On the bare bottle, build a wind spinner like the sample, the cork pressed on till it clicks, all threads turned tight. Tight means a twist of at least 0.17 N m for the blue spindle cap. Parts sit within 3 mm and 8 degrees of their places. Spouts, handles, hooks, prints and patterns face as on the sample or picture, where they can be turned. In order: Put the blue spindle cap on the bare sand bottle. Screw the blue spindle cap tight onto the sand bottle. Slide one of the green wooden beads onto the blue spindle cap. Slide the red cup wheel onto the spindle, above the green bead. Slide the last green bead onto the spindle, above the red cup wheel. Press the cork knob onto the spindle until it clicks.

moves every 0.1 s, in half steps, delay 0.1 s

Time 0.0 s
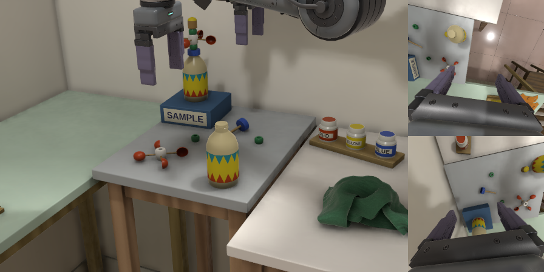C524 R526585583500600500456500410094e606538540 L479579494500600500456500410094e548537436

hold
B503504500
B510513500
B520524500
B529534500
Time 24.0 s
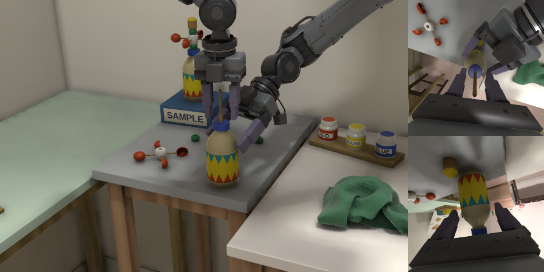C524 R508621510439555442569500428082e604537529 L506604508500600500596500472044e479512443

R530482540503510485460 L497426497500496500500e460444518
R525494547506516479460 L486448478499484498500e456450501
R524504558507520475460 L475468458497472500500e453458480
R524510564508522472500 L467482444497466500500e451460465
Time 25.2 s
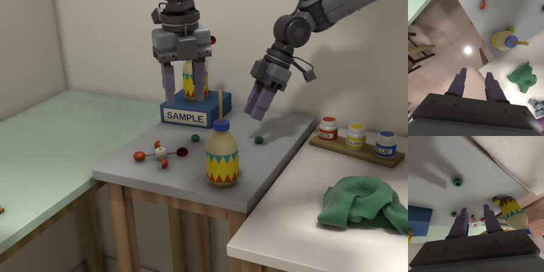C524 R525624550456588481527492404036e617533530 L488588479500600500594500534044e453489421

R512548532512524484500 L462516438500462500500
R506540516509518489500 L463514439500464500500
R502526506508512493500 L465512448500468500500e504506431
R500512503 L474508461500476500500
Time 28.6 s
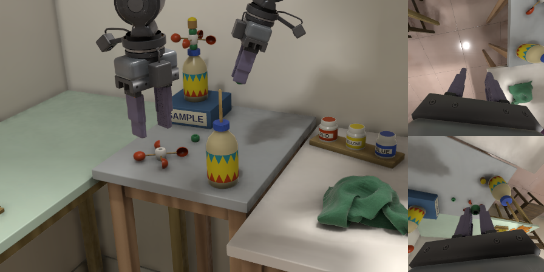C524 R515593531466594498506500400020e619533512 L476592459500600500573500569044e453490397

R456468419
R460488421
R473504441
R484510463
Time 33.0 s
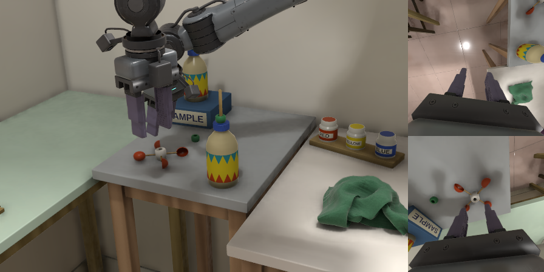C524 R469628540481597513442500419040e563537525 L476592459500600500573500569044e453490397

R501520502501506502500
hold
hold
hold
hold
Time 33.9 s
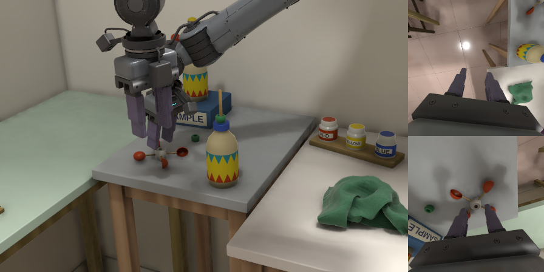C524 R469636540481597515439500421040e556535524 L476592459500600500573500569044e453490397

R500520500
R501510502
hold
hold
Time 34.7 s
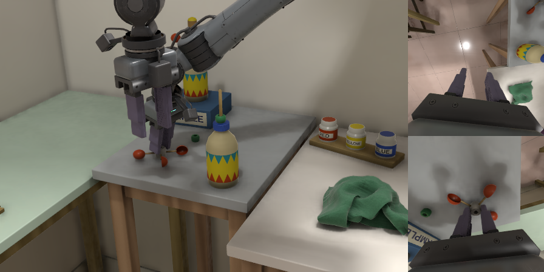C524 R469638540481597515439500421025e553534524 L476592459500600500573500569044e453490397

R509424492499514498500e555518503
R518412484499518498500
R525406481500518500500
R532406472500520500500
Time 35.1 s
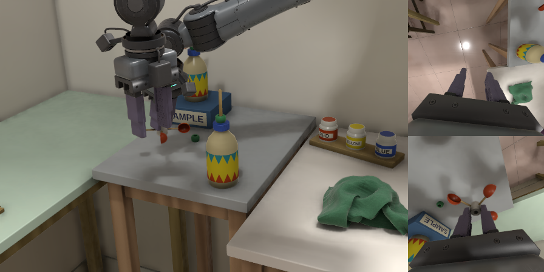C524 R472620538482597516430500428025e565537524 L476592459500600500573500569044e453490397

R535410467500520497500
R540414463500520497500
R545418461500522500500
R548422458500522500500
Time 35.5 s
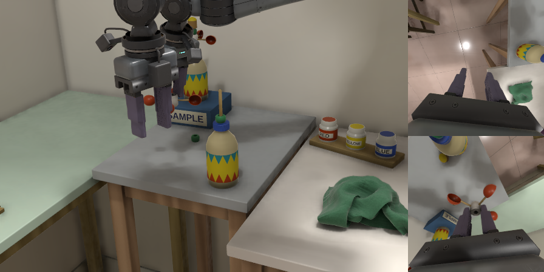C524 R480600530485597519420500439025e576539527 L476592459500600500573500569044e453490397

R553426454499520498500
R556434449499520498500
R563448445502520499500
R568470444502520499500
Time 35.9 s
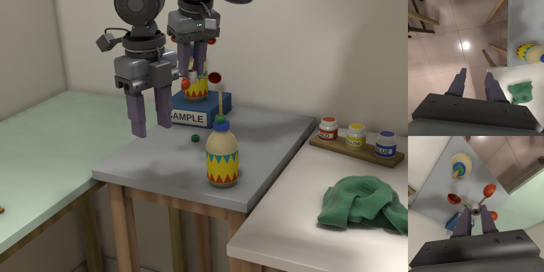C524 R492585519488597521412499452025e579536541 L476592459500600500573500569044e453490397

R565492447502518499500
R548506458499512498500
R527510476500508500500
R512508490
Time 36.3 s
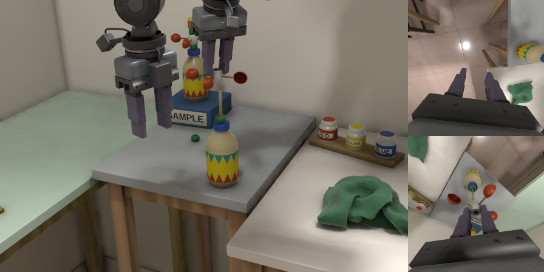C524 R504583509491597522407500462025e578533551 L476592459500600500573500569044e453490397

hold
hold
hold
R500508500
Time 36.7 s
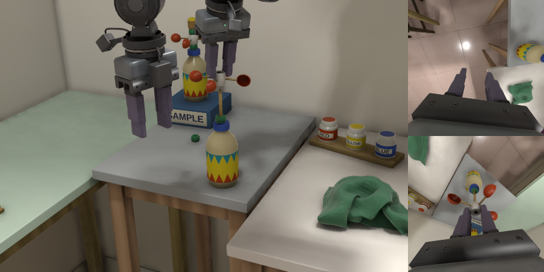C524 R505584509491597523407500463025e578532551 L476592459500600500573500569044e453490397

R501518502
R501526502
R500532500
R499546498
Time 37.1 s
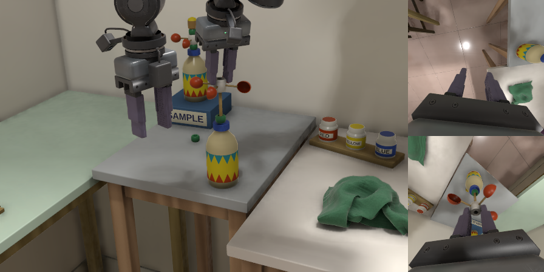C524 R506588509491597523407500464025e580533550 L476592459500600500573500569044e453490397

R499556498
R502550499
R501536502500500500514
R500520500
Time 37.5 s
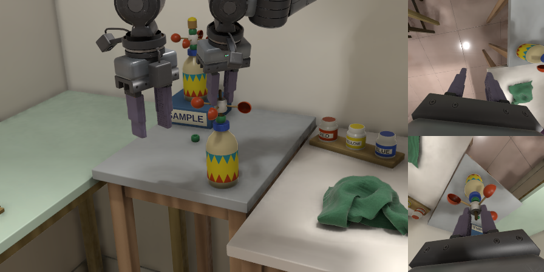C524 R506599509491597523407500464025e583536544 L476592459500600500573500569044e453490397

R500510500
hold
hold
hold
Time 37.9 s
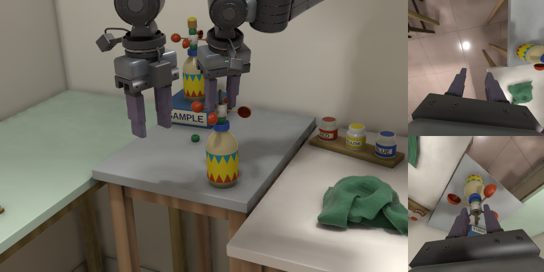C524 R506601509491597523407500464039e584536542 L476592459500600500573500569044e453490397

hold
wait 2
R500484500
R500466500
R498448501
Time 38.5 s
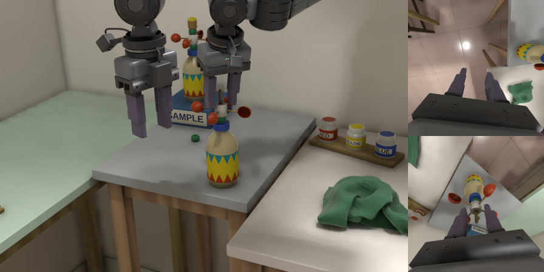C524 R505597509491597523407500464039e583535544 L476592459500600500573500569044e453490397

R498440504500498500500
R492450528500492500500
R485472556500484500500
R476496576498478501500
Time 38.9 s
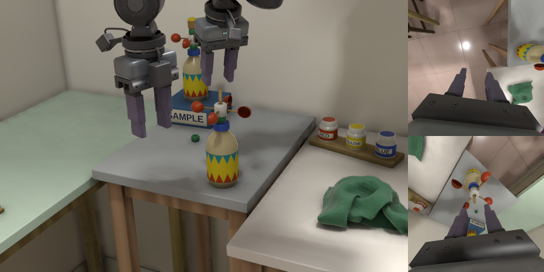C524 R504587513490597522409500459039e581533549 L476592459500600500573500569044e453490397

R471516591500474503500
R470534597503472503500
R470548597504472505500
R474558592504472505500
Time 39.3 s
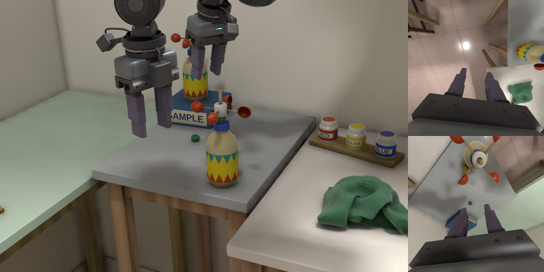C524 R497592533484597520419498442039e593537539 L476592459500600500573500569044e453490397

R477566586504472502500
R477574581505472503500
R476580573504472505500
R480586562504472505500e466502500
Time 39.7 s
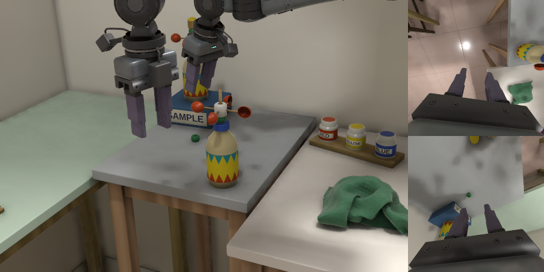C524 R492607552478596518433499426039e592539523 L476592459500600500573500569044e453490397

R482590555504474505500
R485592544504474505500
R486588530504476505500
R493568517504482505500
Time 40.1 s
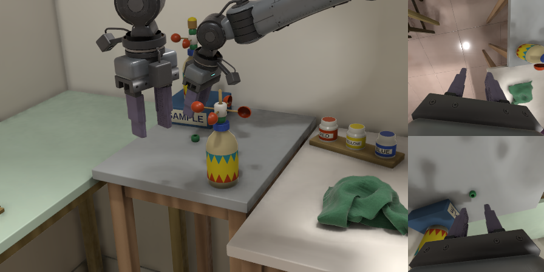C524 R488630564472595516451499413039e581539527 L476592459500600500573500569044e453490397

R497542508503488503500
R498520501
R499506498
hold
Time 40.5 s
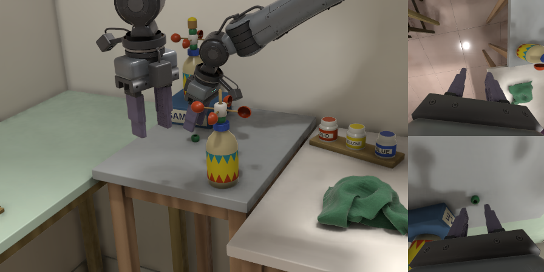C524 R488635565469594515455500410039e579539529 L476592459500600500573500569044e453490397

hold
hold
R499514498
R499528498
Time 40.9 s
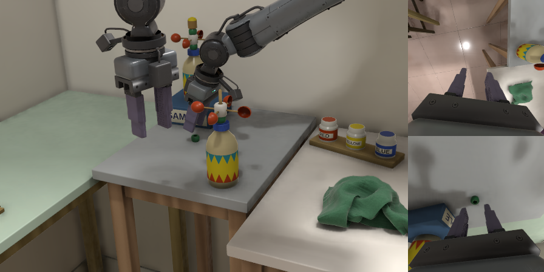C524 R488636565469594515455500411039e579539529 L476592459500600500573500569044e453490397

R499532498
R500530500500500500475
R501522502
R500510500
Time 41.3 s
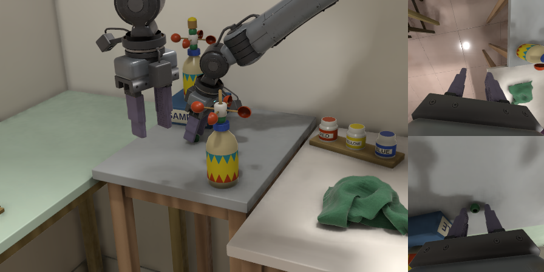C524 R488643564470594515455500410039e574538530 L476592459500600500573500569044e453490397

hold
hold
hold
hold
